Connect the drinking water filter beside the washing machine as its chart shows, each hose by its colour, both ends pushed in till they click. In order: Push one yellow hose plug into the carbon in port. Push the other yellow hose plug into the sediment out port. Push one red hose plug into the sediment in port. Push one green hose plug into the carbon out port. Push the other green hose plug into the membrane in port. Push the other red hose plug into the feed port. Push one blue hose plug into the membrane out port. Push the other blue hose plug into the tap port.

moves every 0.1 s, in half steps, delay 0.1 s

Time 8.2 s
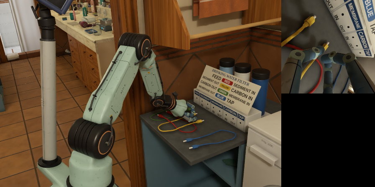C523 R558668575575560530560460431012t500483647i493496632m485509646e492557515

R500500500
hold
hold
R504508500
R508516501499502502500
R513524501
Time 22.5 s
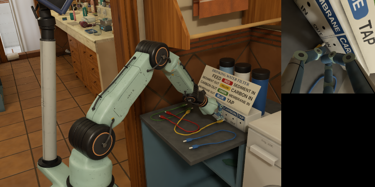C523 R592669572566568531568463436006t500487647i493496632m490507647e508565509

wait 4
R504500501
R509500504
R510500506
R510500506
R510498506
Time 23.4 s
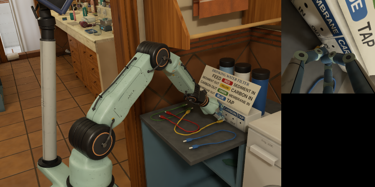C523 R593669573566568531568463436005t500488646i493496632m490506647e508566509

R509498506
R507500505
R507500503
R506500502
R504500501
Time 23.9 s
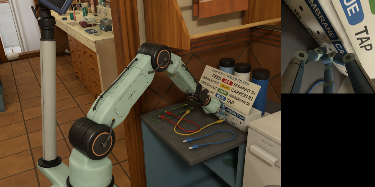C523 R596668574566568531568463436005t500488646i493496632m490506647e509567509

R504502501
R504502501
hold
hold
R487498495
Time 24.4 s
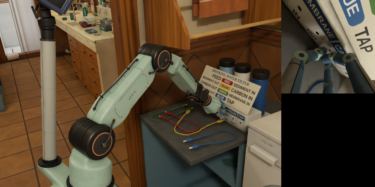C523 R596669574566568531568463436005t500488646i493496632m490506647e510568510

R477498489
R482500491
hold
hold
hold
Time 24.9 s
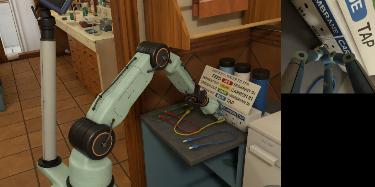C523 R593669573566568531568463436005t500488646i493496632m490506647e508565509

Rt500493500m494504500
hold
hold
Rm497501500
hold
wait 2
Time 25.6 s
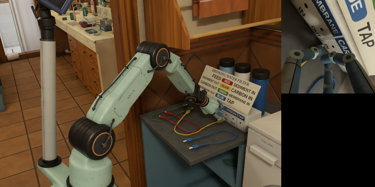C523 R593669573566568531568463436015t500481646i493496632m483509646e508566509

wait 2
R487500499500502496500
R473498498500504494500
R464498499503506493500
R465500497504506491500
R473506498504506491500
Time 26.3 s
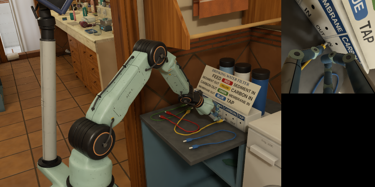C523 R587668572571564530564461434015t500481646i493496632m483509646e506564510

R485508500505504493500
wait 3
Rt500501500m502499500
hold
Rt500501500
hold
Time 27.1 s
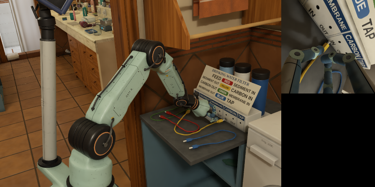C523 R585669572574560530561460431013t500482646i493496632m485509646e504564512

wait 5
R503510499
R506518500
R511524500499500497500
R514526501
R513524501
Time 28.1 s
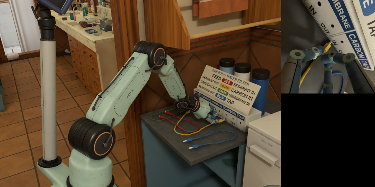C523 R586672572574560530561460431013t500482646i493496632m485508646e505567513

R506520500
R502514501
hold
R500504500
Rt500500501
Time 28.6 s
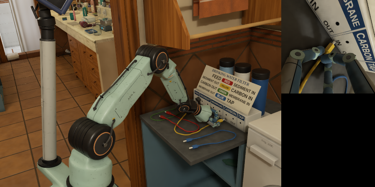C523 R588677573574560530560459431012t500483646i493496632m485509646e507570514

hold
Rm499500501
Rt500508501m508495500
Rt500510502
Rt500510501m507495500
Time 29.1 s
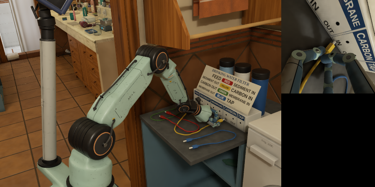C523 R588677573574560530560459431009t500486647i493496632m487508647e507571514

Rt500512499
Rt500512496
Rt500511493
Rt500500496
Rt500492498
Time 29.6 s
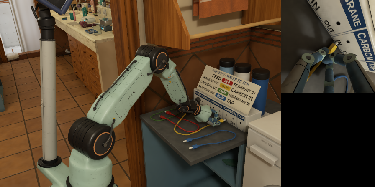C523 R587677573574560530561459432003t500494649i493498633m490510649e507571514

Rt500490498
hold
hold
Rt500511501
Rt500510502
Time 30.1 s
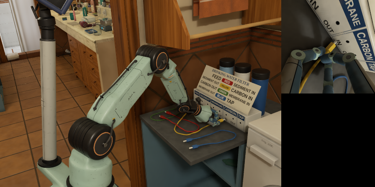C523 R588677572574560530560459431006t500485645i493495632m491505648e507571514

hold
Rt500508498
Rt500509496
Rt500509494
Rt500508493
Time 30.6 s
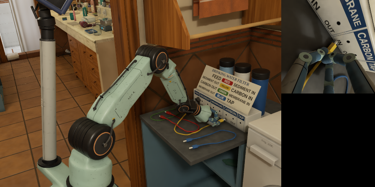C523 R587677573574560530561459432003t500492649i493497632m491509649e507570514

Rt500505493
Rt500505493
hold
hold
hold
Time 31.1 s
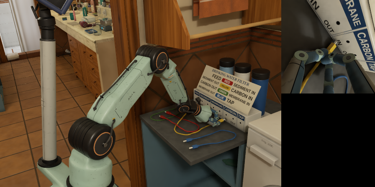C523 R588677572574560530560459431004t500492644i491496631m490508649e507571514

hold
Rt500492505m494500499
Rt500487507m489501499
Rt500484508m489500499
R500502500t500489505m490500499
Rt500492502m495499498
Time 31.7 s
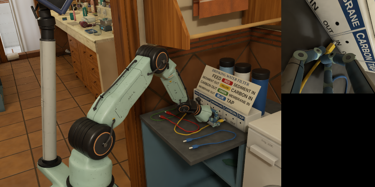C523 R588677573574560530560459431011t500485648i492496632m485508647e507570514

Rt500496499m501498499
Rt500500496m507498500
Rt500503495m510498500
Rt500506495m511499500
Rt500506498m505500501
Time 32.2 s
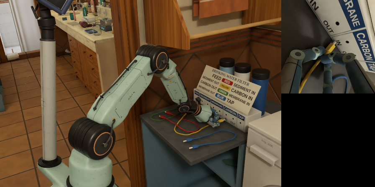C523 R588677573574560530560459431009t500485645i493496632m488506646e507571514

Rt500501502m499500501
Rt500499503m494500501
Rt500498504m491499501
Rt500498504m492499501
R500502500t500499503m496500500
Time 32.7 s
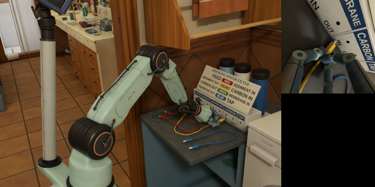C523 R588677573574560530560459431007t500487646i493496632m488507647e507571514

Rm498500500
Rt500499500m500501501
Rt500498498m502501501
Rt500497496m503501501
Rt500503497m508497500
